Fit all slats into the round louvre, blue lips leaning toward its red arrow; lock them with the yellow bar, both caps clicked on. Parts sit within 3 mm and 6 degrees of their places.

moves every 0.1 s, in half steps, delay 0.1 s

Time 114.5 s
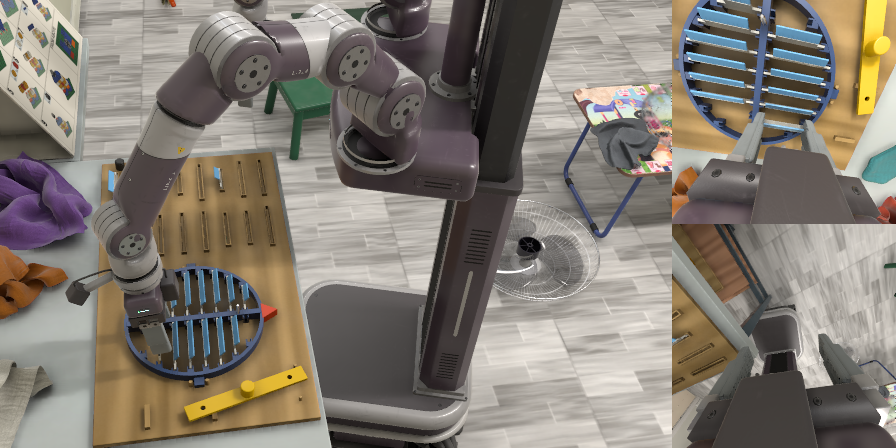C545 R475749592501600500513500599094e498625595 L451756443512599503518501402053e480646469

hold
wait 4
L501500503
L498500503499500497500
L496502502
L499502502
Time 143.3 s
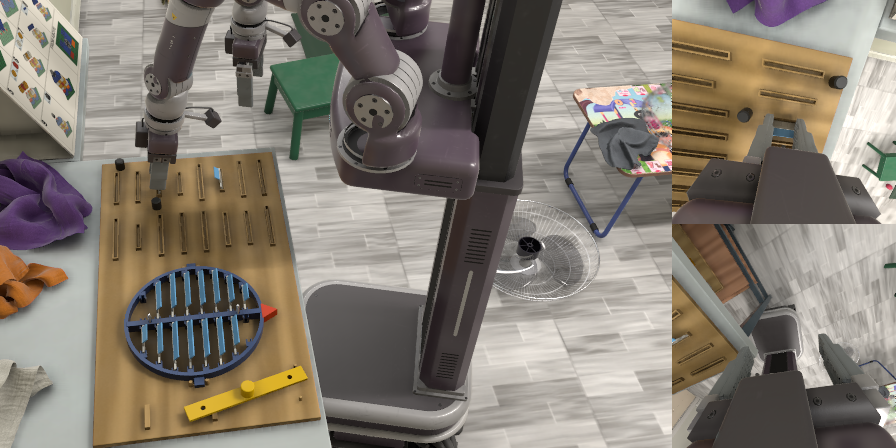C545 R475749592501600500513500599094e498626595 L435761536483598498483499598030e476642527

L501456489
L503450474
L507458444500498496500
L506474412499498493500
L508488389499500490500
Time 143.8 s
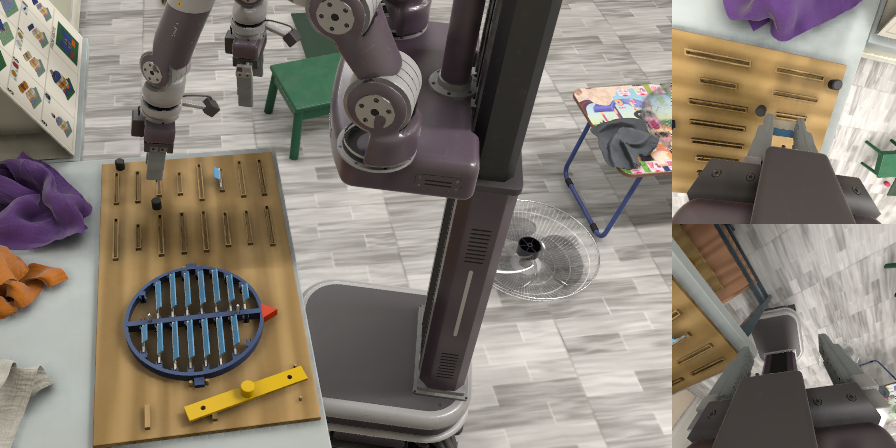C545 R475749592501600500513500599094e498626595 L435750527484599499482498598030e479633518

L508496376499500490500
L510498372500500491500
L510500372499500490500
L510500372499500490500
L509500374499500490500
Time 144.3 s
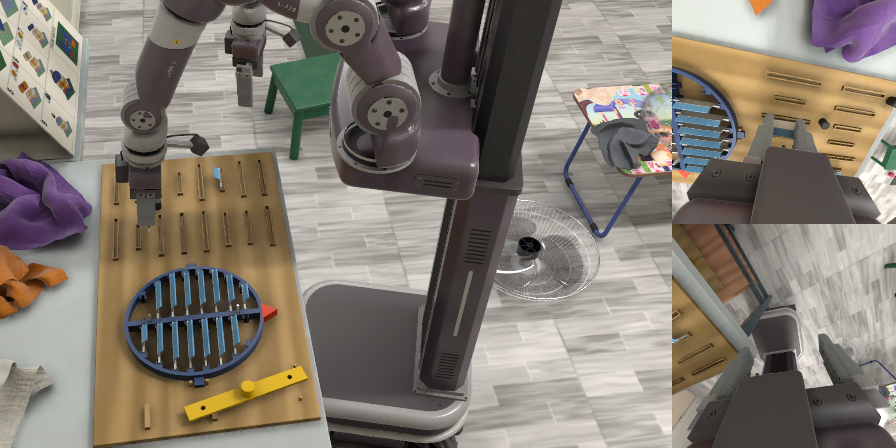C545 R475749592501600500513500599094e498626595 L437749494493600501483498598030e478633497

L510500377499500490500
L511504384498500492500
L509512404498498492500
L507520431
L502524460498500496500
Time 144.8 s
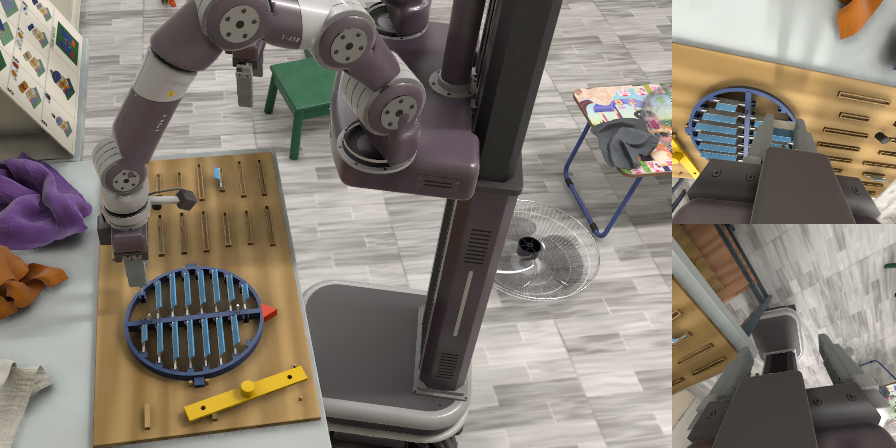C545 R475749592501600500513500599094e498626595 L439751465501600502482498598030e477640481

L503524483
L502518497
L502508501
hold
L502498501
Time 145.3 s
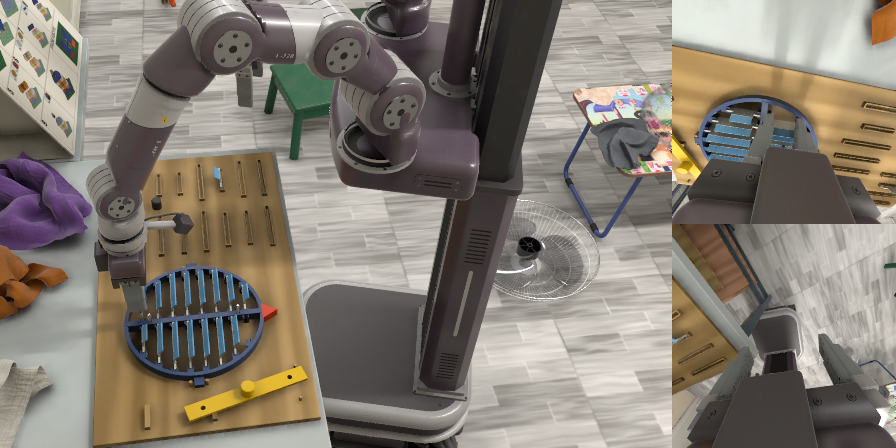C545 R475749592501600500513500599094e498626595 L439756461502600501482500598030e475643479

hold
hold
hold
hold
hold
L502496504
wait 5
L502498501
hold
hold
L503500502
L503504502
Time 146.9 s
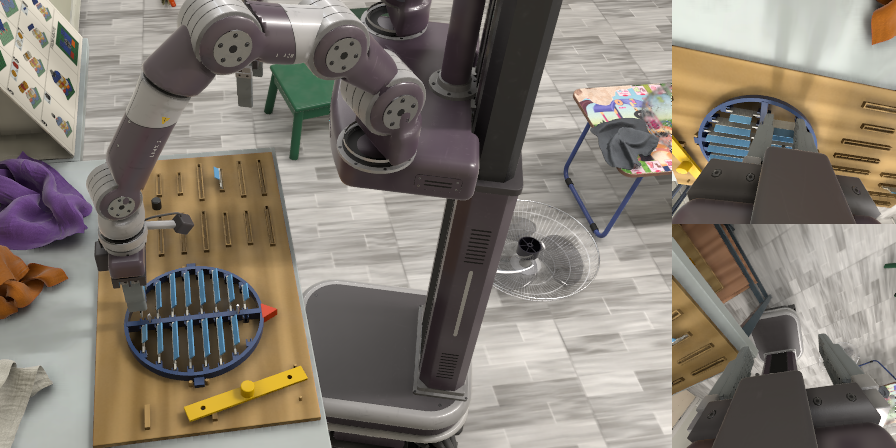C545 R475749592501600500513500599094e498626595 L439756461502600501482500598030e475643479

L503508502
L503508499
L503506499
L504506500
L503508502
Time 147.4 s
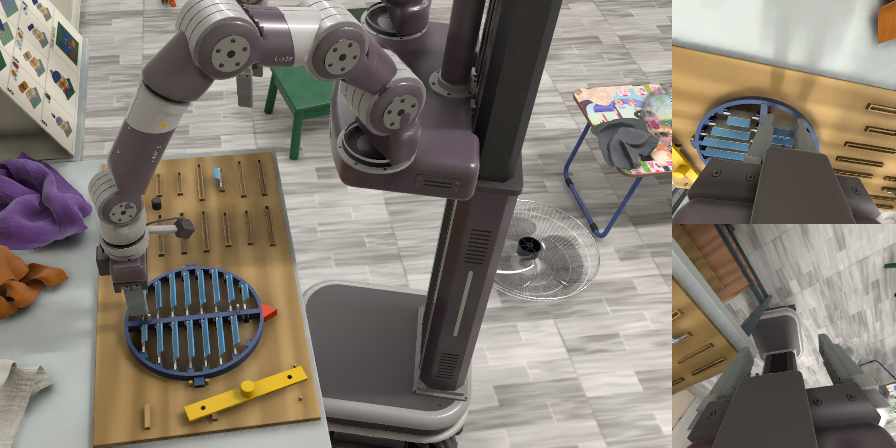C545 R475749592501600500513500599094e498626595 L439759461502600501482500598030e474645479

L505510503
L505508503
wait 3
L502498501500500500500
hold
hold
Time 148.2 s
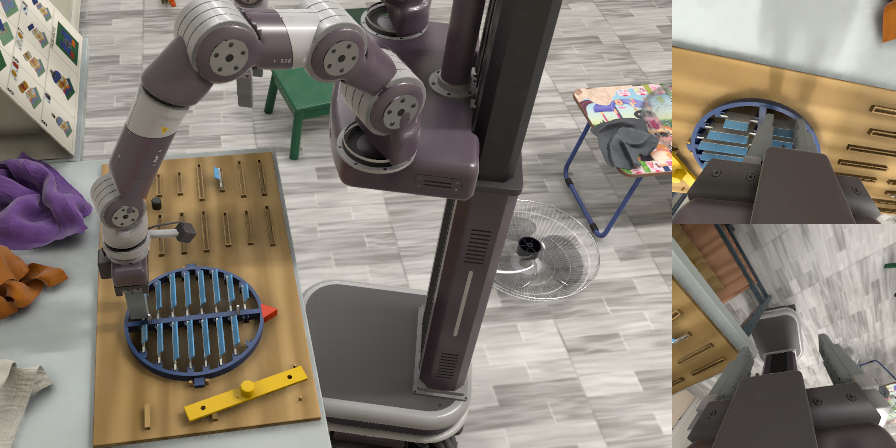C545 R475749592501600500513500599094e498626595 L439760461502600501482499598030e474646478

hold
L502498501500500500510
L502498501500500500505
hold
hold
hold
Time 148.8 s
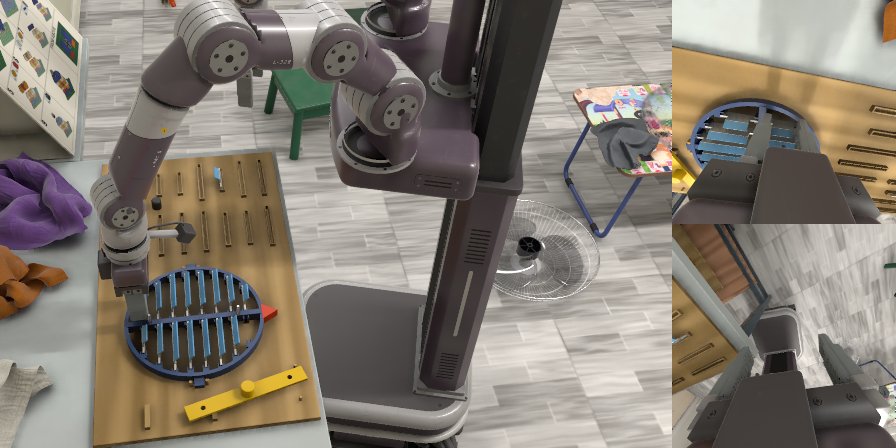C545 R475749592501600500513500599094e498626595 L439760461502600501482499598035e474646478

hold
hold
hold
L503490502
L505480503
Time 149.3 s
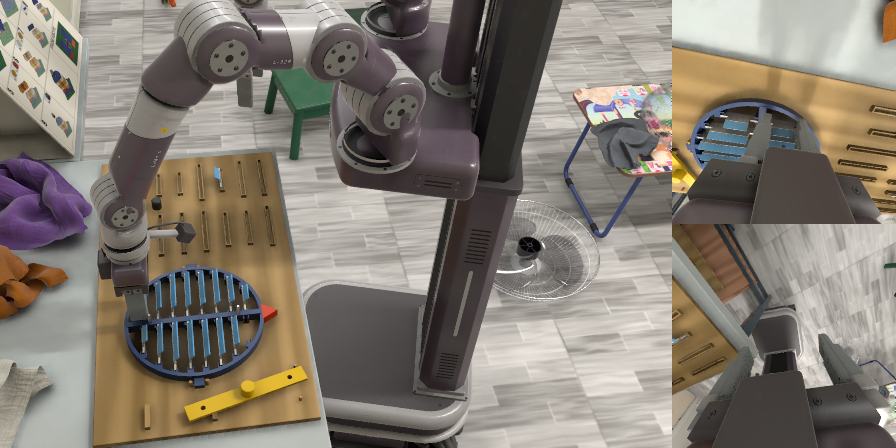C545 R475749592501600500513500599094e498626595 L439760461502600501482499598035e474645478

L504470505
L506466510
L508472530501498498500
L517482556
L525490586500500496500
